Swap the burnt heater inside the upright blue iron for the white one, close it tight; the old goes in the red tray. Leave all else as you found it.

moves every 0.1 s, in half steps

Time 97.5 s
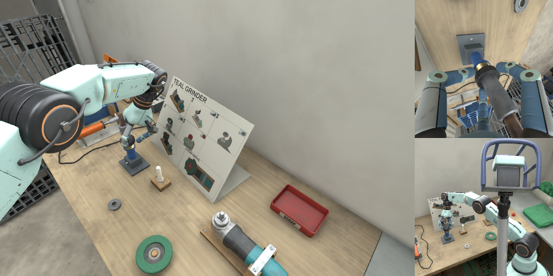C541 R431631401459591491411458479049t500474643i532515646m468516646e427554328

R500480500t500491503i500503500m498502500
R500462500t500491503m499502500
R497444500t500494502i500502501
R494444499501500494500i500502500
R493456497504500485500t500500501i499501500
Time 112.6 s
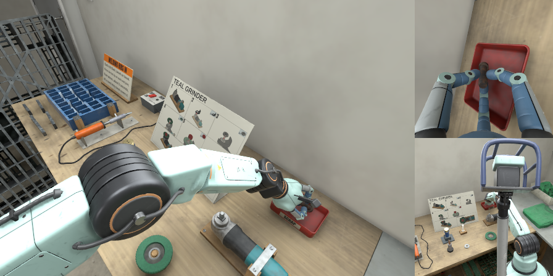C541 R574653348570571512435569470014t500484644i512507643m488507643e468564299

hold
hold
Rt500491501i509505502m491505502
Rt500486502i513508503m487507503
Ri513507503m488507503
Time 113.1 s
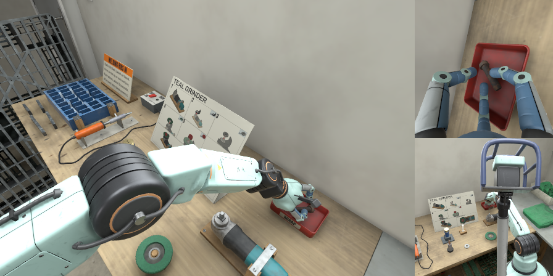C541 R574653348570571512435569470033t500474645i521512645m479512645e468564299

Rt500494502i507504502m493504502
Rt500499501m498501501
hold
hold
hold
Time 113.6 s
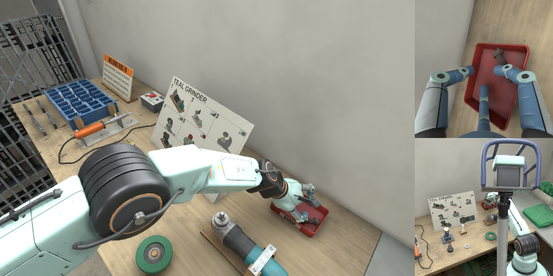C541 R574653348570571512435569470042t500471647i525514646m475514646e468564299

hold
R499490498t500503500i498499500m503498500
R497474500t500505500i496498500m504498500
R494450499t500505500m504498500
R489430498i496498500m503498500
